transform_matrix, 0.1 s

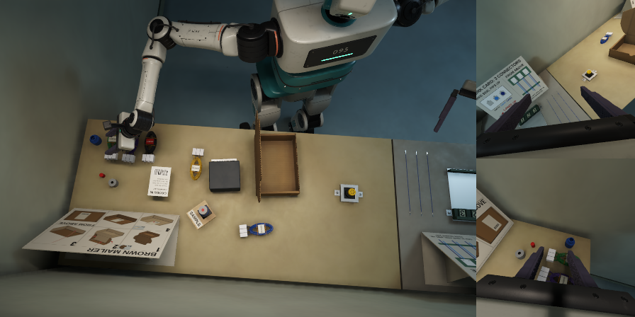R 128 -806 130, -11 -67 -73, -98 17 -1, 61. L 461 342 319, 65 -42 -64, -69 -67 -26, 128. Base. Camera 601 -433 1256, -25 7 -96, 25 97 1
right matrix: -0.138 -0.984 -0.109 0.128 -0.721 0.175 -0.670 -0.806 0.679 -0.014 -0.734 0.130; gripper: 0.061
left matrix: 0.321 -0.690 0.649 0.461 -0.609 -0.675 -0.416 0.342 0.725 -0.261 -0.637 0.319; gripper: 0.128
base: 0.000 0.000 0.000

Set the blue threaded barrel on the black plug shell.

right matrix: -0.199 -0.961 -0.192 0.081 -0.682 0.277 -0.677 -0.842 0.704 -0.004 -0.710 0.110
left matrix: 0.322 -0.690 0.649 0.461 -0.610 -0.675 -0.415 0.342 0.724 -0.262 -0.638 0.319
